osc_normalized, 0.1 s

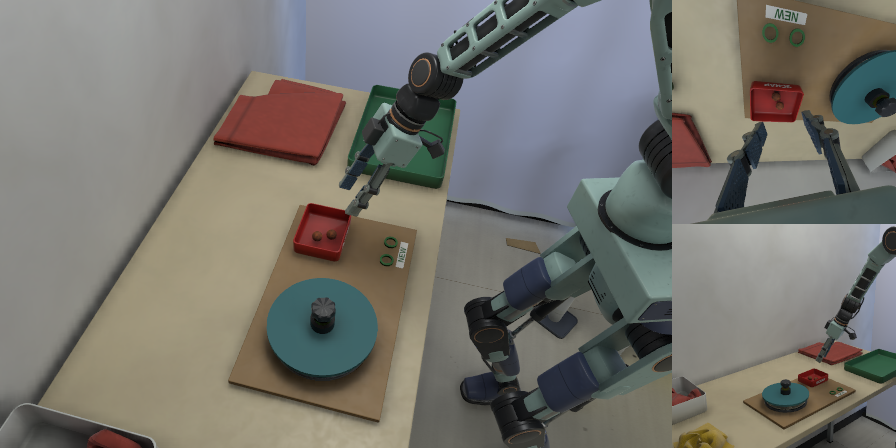R 526 -144 163, 42 3 -91, -6 100 0, 60. Base. Camera 664 577 900, -10 -65 -75, -99 10 5

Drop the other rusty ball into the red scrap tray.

[-0.009, 0.004, 0.004, 0.000, 0.000, 0.000, 0.12, 0.000, 0.000, 0.000]
